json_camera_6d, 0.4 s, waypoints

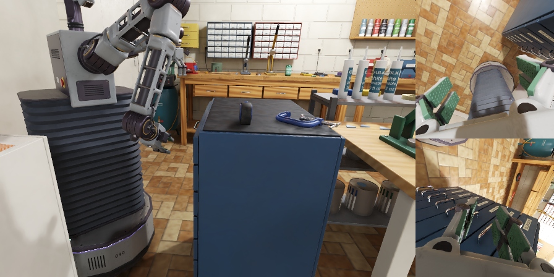R -173 25 947, 20 31 93, 22 -94 26, 40. L -185 -368 1360, -2 94 33, 64 27 -72, 112. Camera 1091, 2 -94 -33
{"right": {"position": [-0.173, 0.025, 0.947], "rotation": [-0.956, -0.153, 0.251, 0.220, -0.939, 0.265], "gripper": 0.040}, "left": {"position": [-0.185, -0.368, 1.360], "rotation": [0.767, -0.198, 0.610, 0.641, 0.265, -0.720], "gripper": 0.112}}

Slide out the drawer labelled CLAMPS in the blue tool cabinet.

{"right": {"position": [-0.172, 0.166, 1.018], "rotation": [-0.724, -0.421, 0.547, 0.488, -0.872, -0.025], "gripper": 0.040}, "left": {"position": [-0.184, -0.368, 1.361], "rotation": [0.767, -0.198, 0.610, 0.641, 0.265, -0.720], "gripper": 0.112}}
